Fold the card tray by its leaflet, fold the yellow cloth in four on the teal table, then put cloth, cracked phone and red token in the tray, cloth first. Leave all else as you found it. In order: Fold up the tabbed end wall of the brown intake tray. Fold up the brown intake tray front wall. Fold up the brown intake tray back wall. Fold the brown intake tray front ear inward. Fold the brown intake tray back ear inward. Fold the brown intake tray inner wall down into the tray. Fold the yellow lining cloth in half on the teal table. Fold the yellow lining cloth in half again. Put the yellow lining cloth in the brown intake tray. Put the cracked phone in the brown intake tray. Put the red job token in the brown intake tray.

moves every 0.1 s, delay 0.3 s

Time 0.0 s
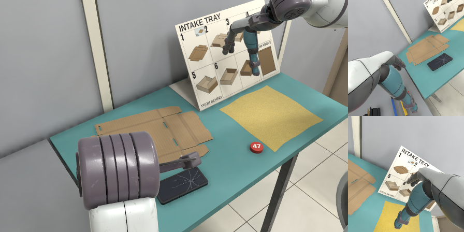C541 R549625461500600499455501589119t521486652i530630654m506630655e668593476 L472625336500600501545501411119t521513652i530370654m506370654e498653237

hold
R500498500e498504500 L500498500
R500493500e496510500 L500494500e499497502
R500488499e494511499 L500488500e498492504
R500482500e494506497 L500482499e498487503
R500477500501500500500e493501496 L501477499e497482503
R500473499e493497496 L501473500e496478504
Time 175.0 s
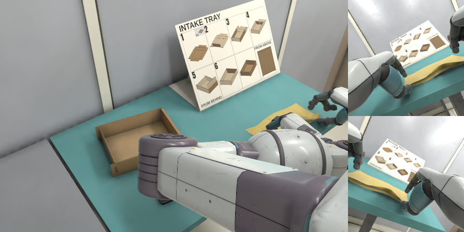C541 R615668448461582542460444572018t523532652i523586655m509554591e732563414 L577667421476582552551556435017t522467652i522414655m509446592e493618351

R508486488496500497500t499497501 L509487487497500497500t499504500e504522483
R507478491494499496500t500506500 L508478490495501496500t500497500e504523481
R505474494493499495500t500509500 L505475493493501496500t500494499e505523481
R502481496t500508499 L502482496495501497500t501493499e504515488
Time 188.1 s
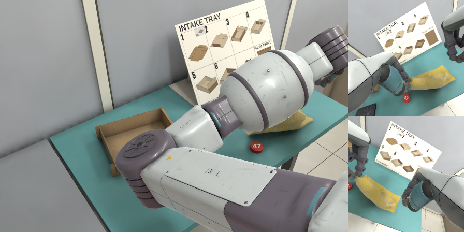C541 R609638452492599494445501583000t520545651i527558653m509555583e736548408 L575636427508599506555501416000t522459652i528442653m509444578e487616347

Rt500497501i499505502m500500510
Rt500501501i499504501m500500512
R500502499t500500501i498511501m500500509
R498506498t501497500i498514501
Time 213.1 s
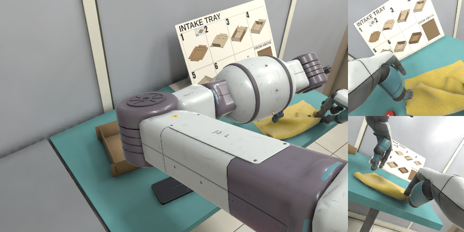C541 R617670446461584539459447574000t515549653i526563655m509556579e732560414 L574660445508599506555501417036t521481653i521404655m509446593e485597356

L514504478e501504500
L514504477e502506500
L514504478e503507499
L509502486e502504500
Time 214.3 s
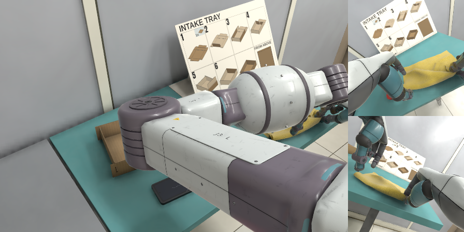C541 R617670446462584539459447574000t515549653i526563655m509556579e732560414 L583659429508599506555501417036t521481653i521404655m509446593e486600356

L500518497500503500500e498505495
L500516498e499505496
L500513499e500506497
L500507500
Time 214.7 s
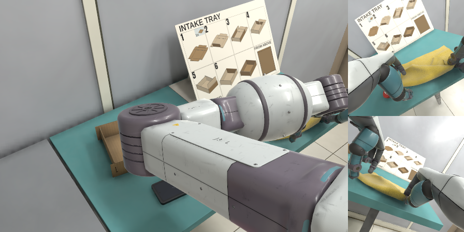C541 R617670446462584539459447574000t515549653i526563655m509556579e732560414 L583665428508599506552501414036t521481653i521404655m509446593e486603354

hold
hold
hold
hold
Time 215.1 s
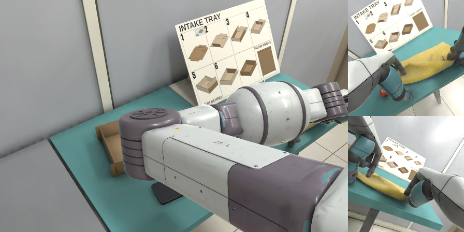C541 R617670446462584539459447574000t515549653i526563655m509556579e732560415 L583670427508599506551501414036t521481653i521404654m509446593e486604353

L499503500t500499500
L499505500
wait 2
Lt500496500i500503500
Lt500495500i500505500
hold
Lt500495500
Lt500495500i501505500
hold
Lt500495500i501505500
Lt500495500i500505500
Lt500494500
Li500505500
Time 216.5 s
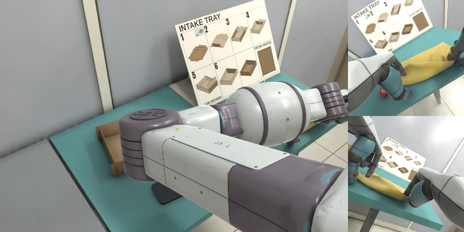C541 R617670446461584539459447574000t515549653i526563655m509556579e732560415 L583670427509599506551501414032t521479653i522407655m509446593e486605353

Lt500494500i501505500
Lt500494500i501505500
Lt500493499i501506500
L499506500t500493499i500506500
Lt500493499i500506500
Lt500496500i500506500
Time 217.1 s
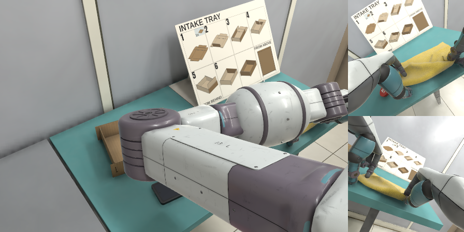C541 R617670446461584539459447574000t515549653i526563655m509556579e732560415 L583670427509599506551501414026t521475654i522412655m509446593e486605353

Lt500497500i501507500
Lt500497500i501507499
Lt500496500i501509499
Lt500496500
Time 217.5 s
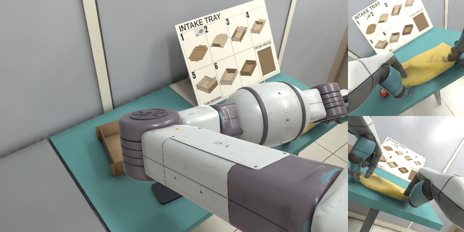C541 R617670446462584539459447574000t515549653i526563655m509556579e732560415 L583670428508599507551502414017t521467653i523416655m509446593e486605353

Lt500496500i501506500
Lt500496500i501505500
Lt500495500i501506500
Lt500496500i501506500
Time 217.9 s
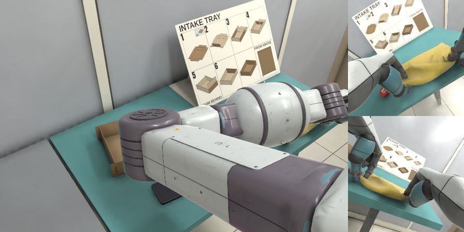C541 R617670446462584539459447574000t515549653i526563655m509556579e732560415 L583670427508599507551502414010t522464653i523422655m509446593e486605353

Lt500495500i501507500
Lt500495500i501508499
Lt500495500i501510499
Lt500495500i501505499
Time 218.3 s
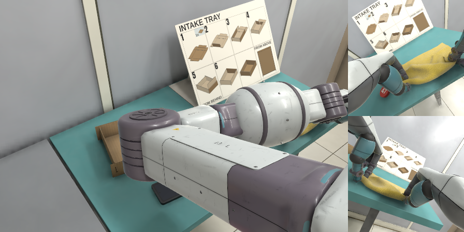C541 R617670446462584539459447574000t515549653i526563655m509556579e732560415 L583670428508599507551502414003t522459653i524426656m509446593e486605353

Lt500494500
Lt500493499
Lt500493499
Lt500493499
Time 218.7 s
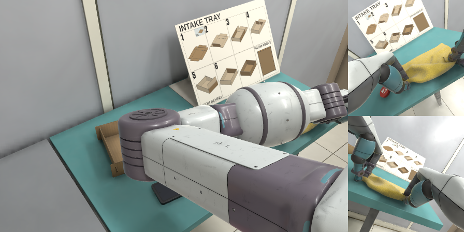C541 R617670446461584539459447574000t515549653i526563655m509556579e732560415 L583670427508599507551502414000t521456654i524430656m509446593e486605353

Lt500492499
Lt500494498i500505498
Lt501488496i502512496m500500498
Lt502483494i503519494m500501496
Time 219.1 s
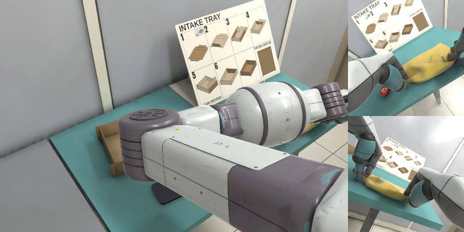C541 R617670446461584539459447574000t515549653i526563655m509556579e732560415 L583670427509599506551501414000t521452654i525431656m509446593e486605353

Lt502480493i503520493
Li503520493m500500496
Lm500500496
Lm500500496
Lm500500496
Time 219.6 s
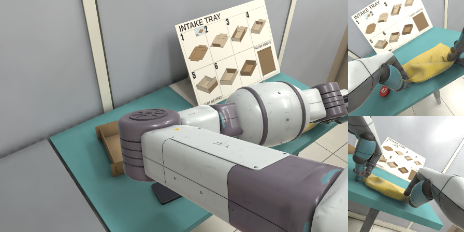C541 R617670446461584539459447574000t515549653i526563655m509556579e732560415 L583670427509599506551501414000t521452654i524432656m509447589e486605353

Lm500500496
Lm500500496
Lm500500497
Lm500499497
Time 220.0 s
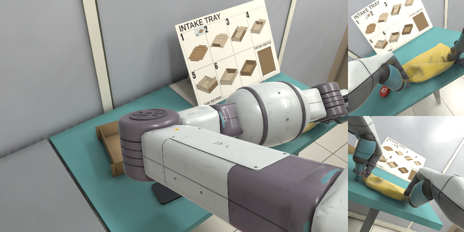C541 R617670446461584539459447574000t515549653i526563655m509556579e732560415 L583670427509599506551501414000t521452654i524432656m509446584e486605353

hold
Lm500498499
hold
hold
hold
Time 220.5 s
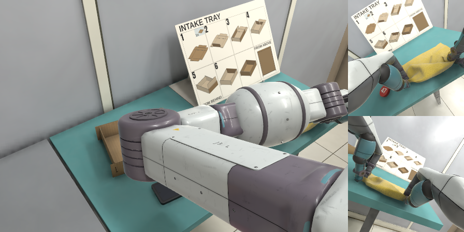C541 R617670446461584539459447574000t515549653i526563655m509556579e732560415 L583670427509599506551501414000t521452654i524432656m509444579e486605353

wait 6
R500498502498500498500 L500501500500499500500
R499495503496500497500 L499495500500497500500
R497491504495499497500 L499489501500496500500
R497489504495499496500 L499484502500497500500e501492505
R495484507494499495500t508518494i503483493 L497480504500498501500e499487506
R492480511492499495500t507513497i502488496 L495477506e497486505
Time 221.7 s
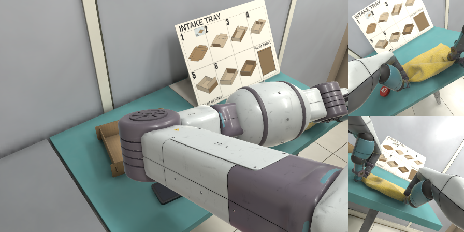C541 R617669447463585537458450575000t515549653i526563655m509556579e733559414 L583669427509599506552501415000t521452654i524432656m509444579e486605353

R489475515491499494500t507511497i501489496 L493475510e496485503
R487472518491499494500t506513496i500487495e505491493 L490473513e494483502
R485471519491499494500t507515496i501486495 L488473514e493483502
R485473520491499494500t507517495i502484494 L488476514e493485501
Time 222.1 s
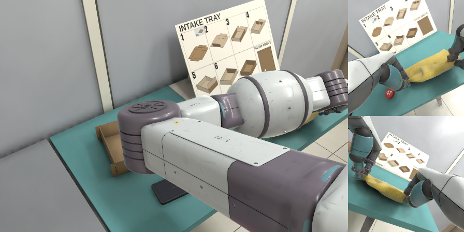C541 R615663450469591528454460579000t516550653i527564655m509556579e735554410 L582661429508599507555501417000t521452654i524432656m509444579e485601355

R486476519492499495500t508519494i503483493 L488478515e494486501
R486479518492499496500t507514496i501488495 L489479515e495486501
R487482517493499496500t506511497i500490496 L489482514e495488500
R487481518494499496500 L489482514500500499500e496488500
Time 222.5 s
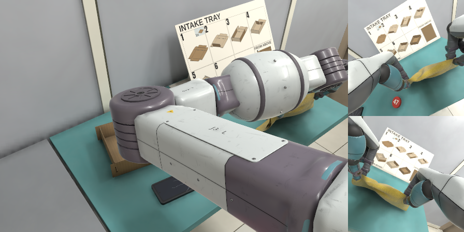C541 R610652457477596515449475583000t515549653i526563655m509556579e736551409 L577650434508599506555501416000t521452654i524432656m509444579e483594356

R487483518493499495500 L488484514
R486485518493499495500 L488484515
R486486519493500496500 L487486516
R487488518494500496500 L488489515
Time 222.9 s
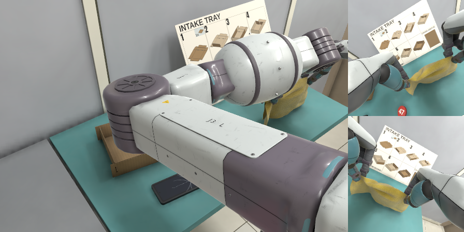C541 R604643464483598504447487584000t515550653i525565655m509556579e733552413 L573642441508599506555501416000t521452654i524432656m509444579e481588356

R492492511 L492493510
R497497503499500499500
hold
L501499499
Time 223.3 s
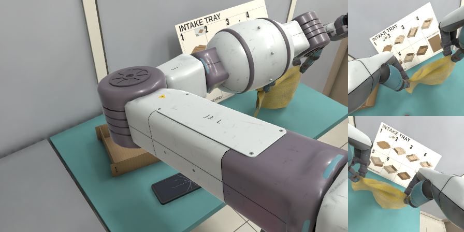C541 R599637471489599494445499584000t515550653i525565655m509556579e728558419 L568636447509599506555500416000t521452654i524432656m509444579e480585356

hold
hold
hold
L500501500
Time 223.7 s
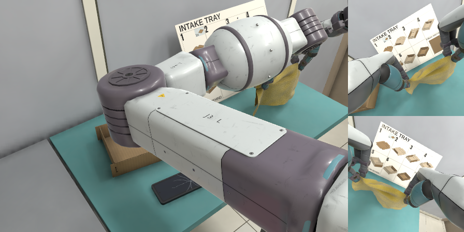C541 R598636472490599493445501584000t515550653i525565655m509556579e727558420 L567635448509599506555500416000t521452654i524432656m509444579e480585356

hold
hold
hold
hold
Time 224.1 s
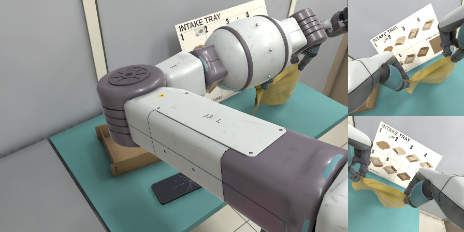C541 R598637472490599493445501584000t515550653i525565655m509556579e727558420 L567635448509599506555500416000t521452654i524432656m509444579e480585356

hold
hold
hold
hold
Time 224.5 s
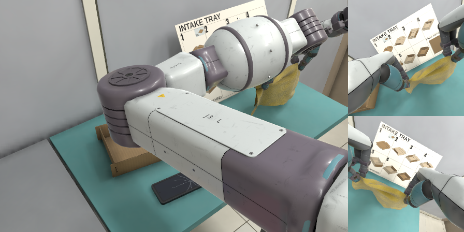C541 R598637472490599493445501584000t515550653i525565655m509556579e727558420 L567635448509599506555501416000t521452654i524432656m509444579e480585356

hold
hold
hold
hold
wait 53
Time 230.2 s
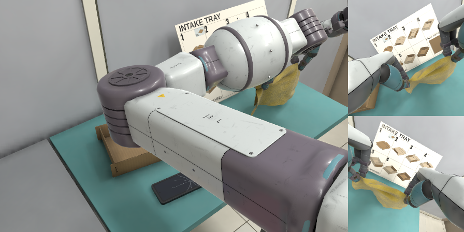C541 R598637472490599493445501584000t515550653i525565655m509556579e727558420 L567635448509599506555501416000t521452654i524432656m509444579e480585356

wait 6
R494505508 L493507508e499499500
R489511516 L487514514e499502499
R489514515 L487518514e500506498
R495514509 L492517508e500507497
R503514497504500502500 L500515498
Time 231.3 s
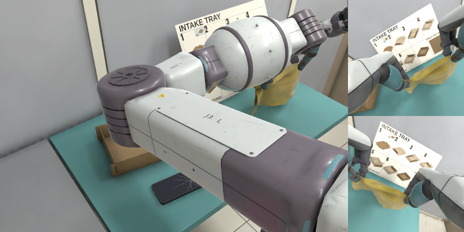C541 R598637473490599493445500584000t515550653i525565655m509556578e726559421 L566636449508599506555501416000t521452654i524432656m509444579e480584356

R511514487508501505500 L507514489
R516514479509501506500 L512513484
R518515476508501506500 L513513482
R516516478508501505500t508512497i502486495 L512514484e502508499
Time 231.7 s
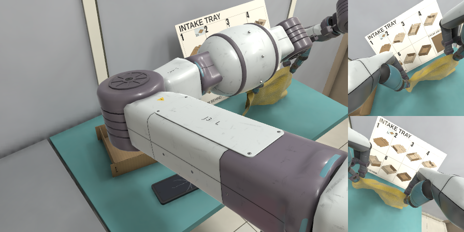C541 R594643478490599493445500584000t515550653i525565655m509556579e723563424 L562643454509599506555500417000t521452654i524432656m509444579e480587355

R514516481507501505500t507511497i501488496 L510515486e502507500
R513516482506501505500t507510498i501489497 L510515487e503508500
R513516482506500504500 L511515486
R512515483507500504500 L510513487
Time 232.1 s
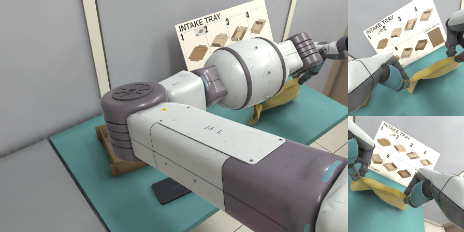C541 R601650469481598507448484584000t515550653i525565655m509556579e730556417 L568649446509599507555501416000t521452654i524432656m509444579e480592354

R512515484507501504500 L510514487
R511515484507501505500t508512497i502489496 L509514488
R511515485507501505500 L509514489
R511516485506501504500i502490497 L509515488e505507500
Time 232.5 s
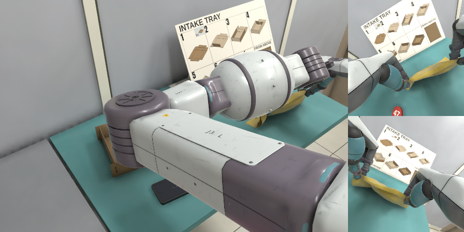C541 R606656462475595517450472582000t514549654i525564655m509556579e732554414 L572655440509599507555501417000t521452654i524432656m509444579e481596354

R511516484506501504500t507512497 L510515488
R511516484506501504500 L509513489500500501500
R510516485506500504500t507512497i501489496 L509514489
R508514489507501504500t507514496i501488495 L507513491
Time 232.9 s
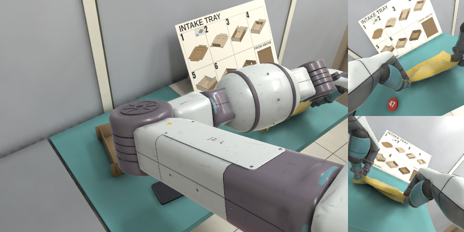C541 R611662455469591527454461579000t515548654i526563655m509556578e733555413 L576661435509599506555500417000t521452654i524432656m509444579e483600353

R506512491506501504500t507512497i501489496 L505513493
R504509494t508514496i502487495 L502512496e501504499
R502505498501500501500t508512497i502489496 L501510498
Rt508511497 L500506499
